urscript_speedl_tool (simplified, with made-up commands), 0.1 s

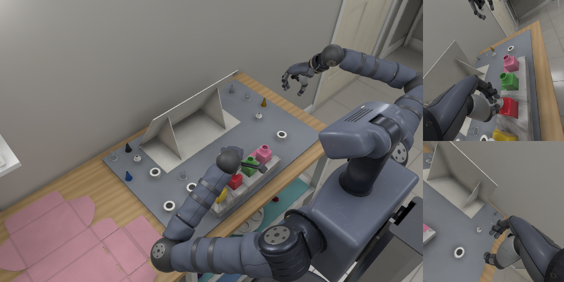R 320 872 1063, 0 100 0, -74 0 67, 41, tips 15 19 124, 24 75 126, 6 75 126, -10 40 66, -21 39 59. L 87 989 766, -3 100 10, -22 9 -97, 7, tips 15 -36 124, 24 -59 125, 6 -56 124, -10 -43 56, -22 -42 51. Base. Camera 1985, 0 74 67, 100 -1 0

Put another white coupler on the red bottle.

right: speedl(in_tool([0.000, 0.000, 0.000, 0.00, 0.00, 0.00]), a=5)
right: rq_move(146)
right: set_thumb([0.000, 0.000, 0.000])
right: set_index([0.000, 0.000, 0.000])
right: set_middle([0.000, 0.000, 0.000])
right: set_ring([0.000, 0.000, 0.000])
right: set_little([0.000, 0.000, 0.000])
left: speedl(in_tool([0.003, -0.001, -0.003, 0.00, 0.00, 0.00]), a=5)
left: rq_move(240)
left: set_thumb([-0.020, 0.126, 0.039])
left: set_index([0.016, -0.084, 0.031])
left: set_middle([0.004, -0.051, 0.023])
left: set_ring([0.000, 0.000, 0.000])
left: set_little([0.000, 0.000, 0.000])
set_base([0.000, 0.000, 0.00])
